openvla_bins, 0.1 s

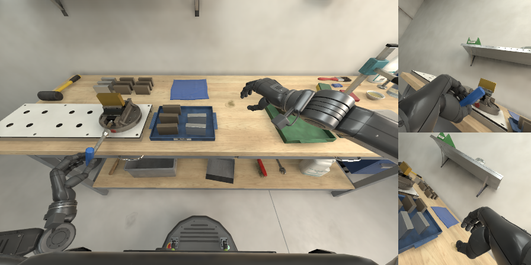R 175 -114 481, -25 13 96, -42 -91 1, 31, tips 15 24 124, 21 70 125, 5 69 125, -13 70 122, -27 72 109. L -389 93 465, 29 -59 76, 76 62 18, 16, tips 15 -32 124, 20 -63 125, 4 -63 125, -12 -61 122, -28 -61 110. Camera 464, 0 -65 -76

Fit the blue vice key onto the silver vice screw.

128 128 128 128 128 128 82 128 128 128 128 128 128 128 128 128 128 128 128 128 128 128 128 128 128 131 129 128 5 128 128 128 128 128 128 128 128 128 128 128 128 128 128 128
